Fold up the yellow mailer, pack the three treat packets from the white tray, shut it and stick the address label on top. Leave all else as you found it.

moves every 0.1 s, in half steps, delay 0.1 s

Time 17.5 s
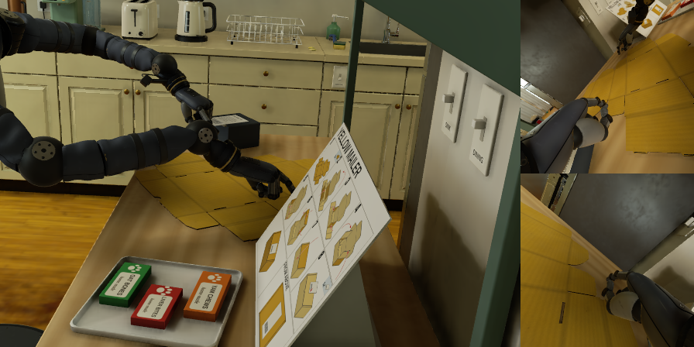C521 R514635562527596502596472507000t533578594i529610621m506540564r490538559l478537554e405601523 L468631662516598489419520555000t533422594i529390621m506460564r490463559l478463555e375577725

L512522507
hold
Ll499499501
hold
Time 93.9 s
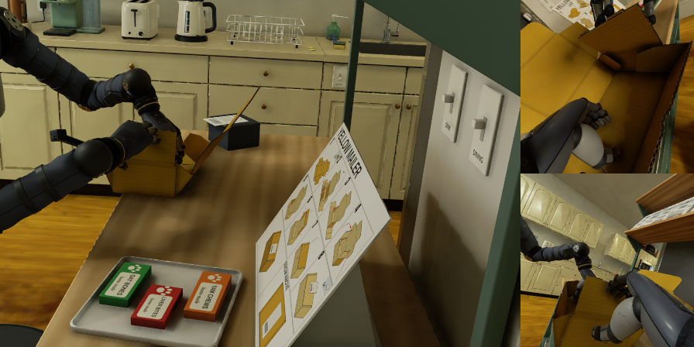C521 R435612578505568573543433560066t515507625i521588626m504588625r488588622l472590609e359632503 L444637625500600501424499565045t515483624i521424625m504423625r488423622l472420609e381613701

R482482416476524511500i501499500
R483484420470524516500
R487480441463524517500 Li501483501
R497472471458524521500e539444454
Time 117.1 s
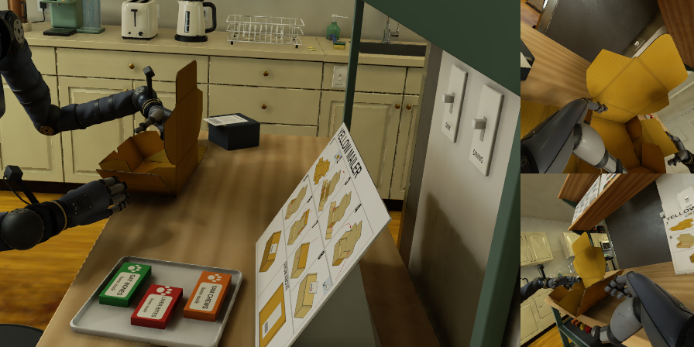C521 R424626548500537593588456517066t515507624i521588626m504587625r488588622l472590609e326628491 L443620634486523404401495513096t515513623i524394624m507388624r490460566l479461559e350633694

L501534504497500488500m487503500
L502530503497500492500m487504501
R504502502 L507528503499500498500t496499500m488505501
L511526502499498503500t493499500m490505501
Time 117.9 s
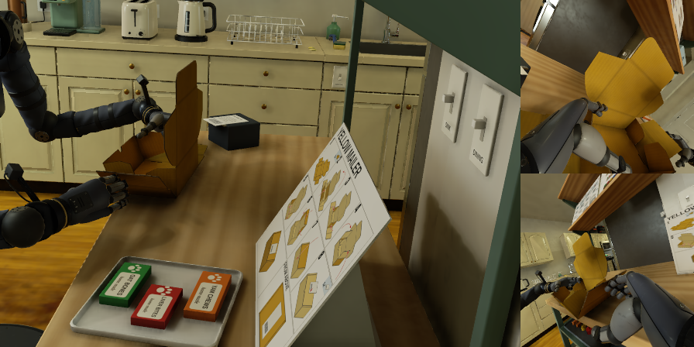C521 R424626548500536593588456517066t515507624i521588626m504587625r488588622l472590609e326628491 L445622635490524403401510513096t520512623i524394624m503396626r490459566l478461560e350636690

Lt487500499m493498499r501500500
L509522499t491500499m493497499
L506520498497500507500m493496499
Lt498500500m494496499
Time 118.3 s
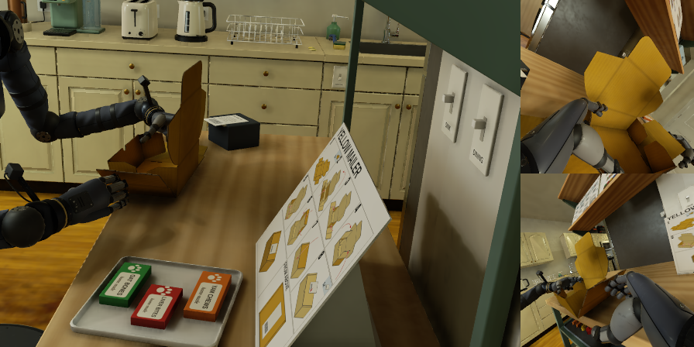C521 R424626548500536593588456517066t515507624i521588626m504587625r488588622l472590609e326628491 L446622635490524403402512513096t509512623i524394624m504395626r490459566l478461560e351636689

Lt500501500
L504520499t501501500m494498499r499501500
Lt501501500m494498499
Lt502500500m494499499
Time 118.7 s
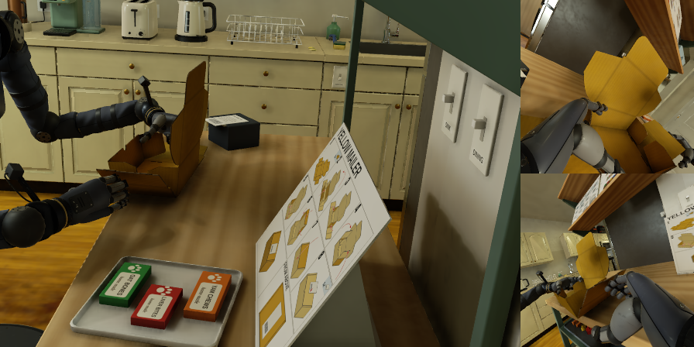C521 R424626548500536593588456517066t515507624i521588626m504587625r488588622l472590609e326628491 L446622635490524403402512513096t511512623i524394624m505393625r490460566l478461560e351636689

R502502496
R499500474499500503500 Lt501500500m494499500
R498494453498502508500 Lt501500500
R499476460497504514500 Lt501500500m493500500
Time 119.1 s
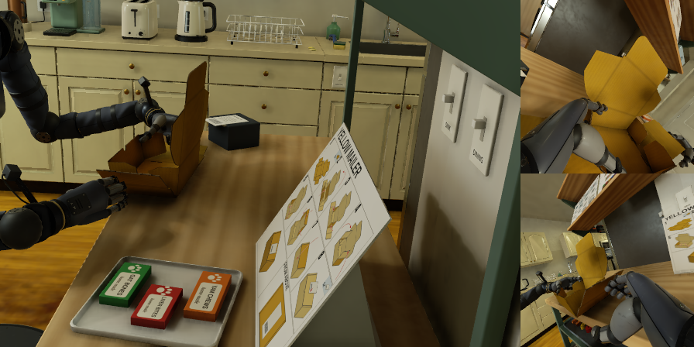C521 R423625543500537593589458517066t515507624i521588626m504587625r488588622l472590609e325626489 L446623635490524403402512513096t514512623i524394624m507392625r490460566l478461560e351636689

R501458480497506517500
R504432495498510518500 Lr501499500
R509412506497512521500
R518414527498510518500e527424436 Lt499499500m493501500
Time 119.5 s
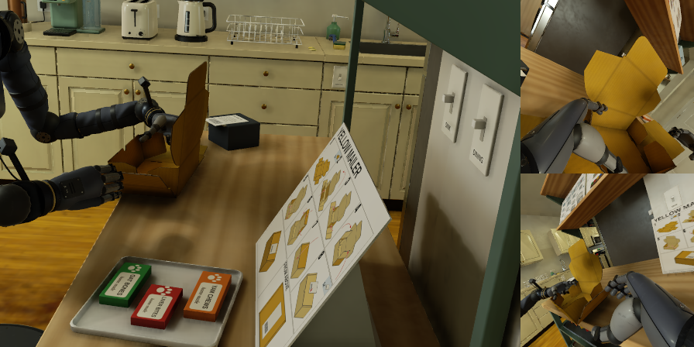C521 R424611540501539592595472512066t515507624i521588626m504587625r488588622l472590609e325615478 L446623635490523403402512513096t516513623i524394624m507393625r490460566l478461560e351636689

R528428549501508512500e547428444
R535450566501508509500e562436456
R538468578500510507500e574448470
R542484585501508504500e583480495 Lt499500499r499500500
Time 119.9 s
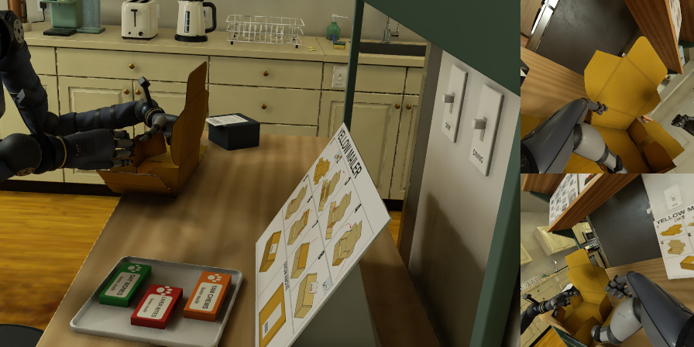C521 R430599554503540592598479506066t515507624i521588626m504587625r488588622l472590609e338600468 L446623634490523403402512513096t515512623i524394624m507393625r491459566l479461560e350636689

R545496588501506502500e587526526 Lt499502499m492501501
R547502584500504500500 Lt499503498
R548502571500504500500 Lt499503498m492502501
R545502542
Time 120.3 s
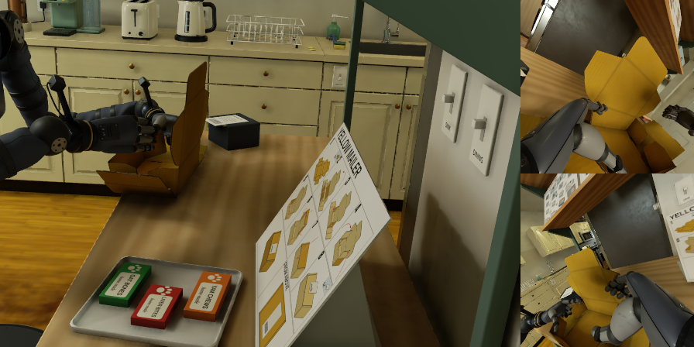C521 R439598571506539592598479503066t515507624i521588626m504587625r488588622l472590609e355609476 L446623634490523403402512513096t515515621i524394624m507393625r490460566l478461560e350636689

R539504515 Lt499501499
R536504500 Lt499501500
R535502498500502500500
R535502498 Lt499501500m492502500
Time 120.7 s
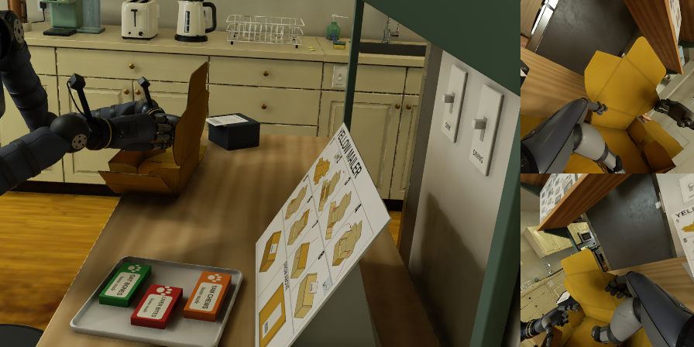C521 R446598572506539592598479502066t515507624i521588626m504587625r488588622l472590609e360611480 L446623634490523403402512513096t514516620i524394624m507393626r490460566l478461560e350636688

R532502498 Lt500497502
R521502498 Lt501497502
R504502499
R473502503 Lt501498501
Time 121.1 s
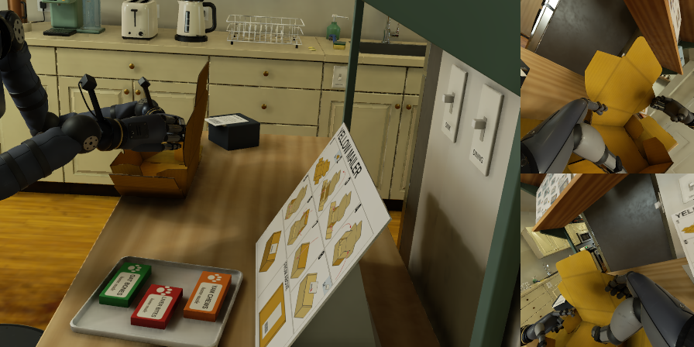C521 R450598572507539592598479502066t515507624i521588626m504587625r488588622l472590609e364612481 L446623635490523403402512513096t515513622i524394624m507394625r490460566l478461560e350636688

R450502507497500499500 Lt500499501
R455500508487496502500
R476498511476492504500
R493496514471490503500
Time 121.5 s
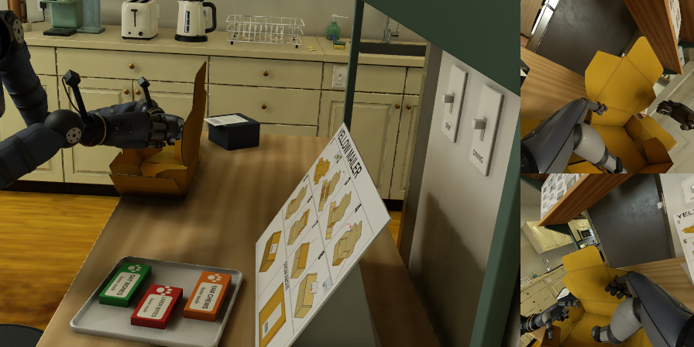C521 R441598574504548588598481506066t515507624i521588626m504587625r488588622l472590609e361609478 L446623635490523403402512513096t515512623i524394624m506394625r490460566l478461560e350636688

R496496519468488502500
R498496526465488502500 Lm492501500
R500498532465488502500 Lt500501500
R503498537466490503500
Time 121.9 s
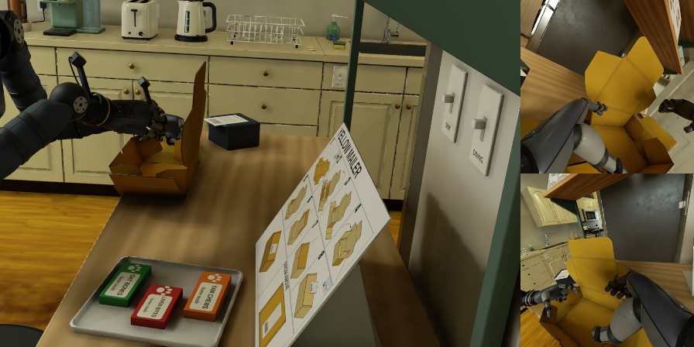C521 R439598577498566575597484517066t515507624i521588626m504587625r488588622l472590609e369606480 L446623635490523403402512513096t515512623i524394624m506394625r490460566l478461560e350636688

R504500538466490503500
R505500540466488503500 Lm492500500
R508500540466488503500
R508502540465490502500 Lt500499500
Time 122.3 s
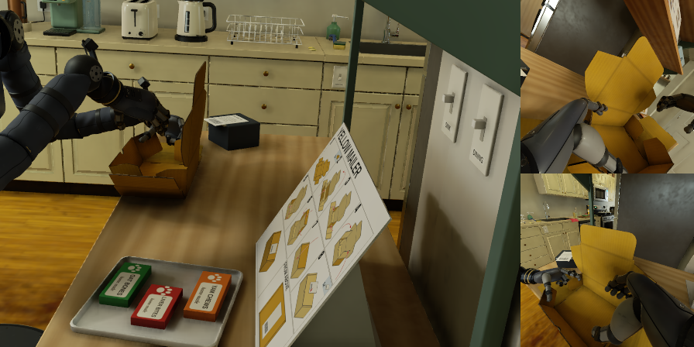C521 R439598586489584553595493530066t515507624i521588626m504587625r488588622l472590609e389599491 L446623635490523403402512513096t515513623i524394624m506394625r490460566l478461560e350636688

R510504539467490501500
R508508538466488499500
R507514536466488496500
R508528538468488495500
